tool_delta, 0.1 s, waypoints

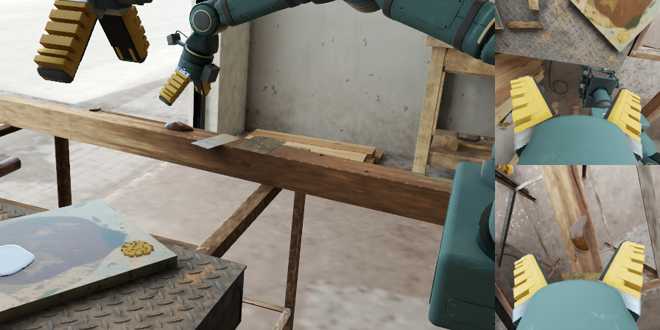R -127 325 1309, -29 94 19, 55 -1 83, 87. L -146 124 598, 0 100 0, 37 0 93, 87. Camera 1254, 2 34 94, 100 -5 0

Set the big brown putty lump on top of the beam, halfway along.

R488501463500500500499 L500500500500500500501
